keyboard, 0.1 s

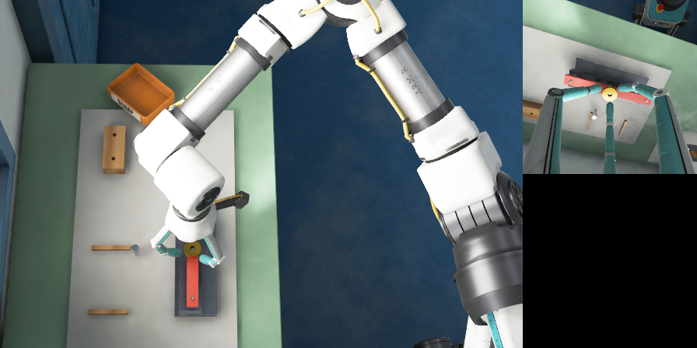R -22 1445 495, 0 100 0, -22 0 -98, 37, tips 0 -25 200, 22 12 199, -22 13 199. Base. Camera 1544, 6 91 40, 100 -7 0

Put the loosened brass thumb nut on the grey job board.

> x6 thumb 0 6 0 index -4 -2 0 middle 4 -2 0
